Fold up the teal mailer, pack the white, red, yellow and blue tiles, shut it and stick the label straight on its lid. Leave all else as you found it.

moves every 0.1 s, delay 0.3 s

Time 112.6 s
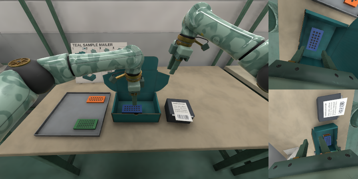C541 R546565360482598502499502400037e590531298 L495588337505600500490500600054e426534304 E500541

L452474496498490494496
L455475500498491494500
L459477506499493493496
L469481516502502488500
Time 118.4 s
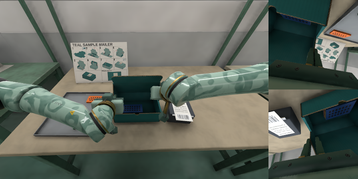C541 R531582333501576565400499502016e602528292 L476584336499544590400502498002e407544298 E500541

R534472501486471481500
R524468505486469481509
R512464508486467483500
R501463510486465484508
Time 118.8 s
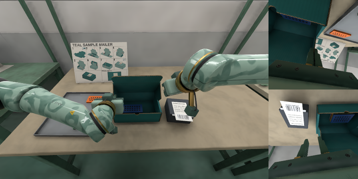C541 R542570330499585553406518470032e613522282 L476584336499544590400501498002e407544298 E500541

R494464512486465485500
R485471515488468487503
R473482518491472490500
R462493520493476493503
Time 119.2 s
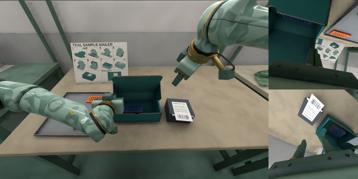C541 R545555334499594533439525425049e609516283 L476584336499544590400502498002e407544298 E500541

R455501521494478495500
R453504521495479495503
R453506520495479496500
R462507512496483497500
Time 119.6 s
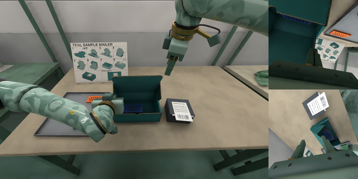C541 R530551342499598520474520405055e591514293 L476584336499544590400502498002e407544298 E500541

R476510498498490498500
R490512487501496499500
R497512482502499500500e510508501
R500512483503500500500
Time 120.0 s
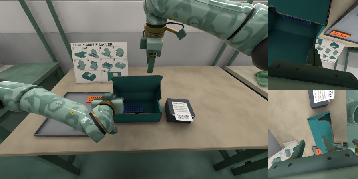C541 R515554347500599513498513401058e574516299 L476584336499544590400502498002e407544298 E500541

R499513485504501500500
R499517488503500500500
R500520491503500500500
R500522495503500500500
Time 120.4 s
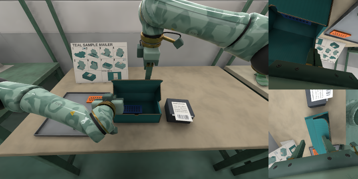C541 R514559340500598518499518402058e578519300 L476585336499544590400502498002e407544298 E500541

R500522498504501500500
R500520502504500500500
R500518504504500500500
R501513504
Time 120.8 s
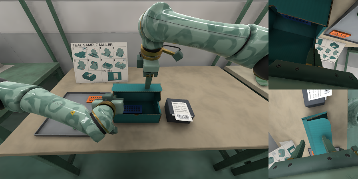C541 R514566337500598522499522402058e581523300 L475585336499545590400501498002e407544298 E500541

R501508503
hold
hold
hold
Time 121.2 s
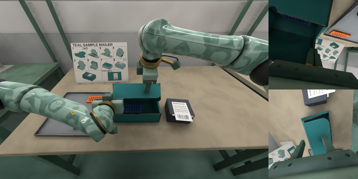C541 R514571338500597525499525403058e582527301 L475585336499545590400501498002e407544298 E500541

L500501500499500500514
hold
hold
hold
L500495492
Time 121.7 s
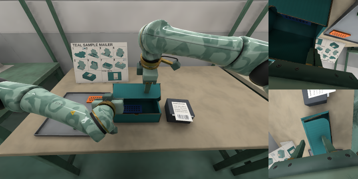C541 R514572338500597525499525403058e582527301 L475585336499545589400501498016e407544298 E500541

L500489478500501501500
L490488478494504499507e480497490
L474493494483508495500e446493468
R500501501 L463496509474511492514e428487449
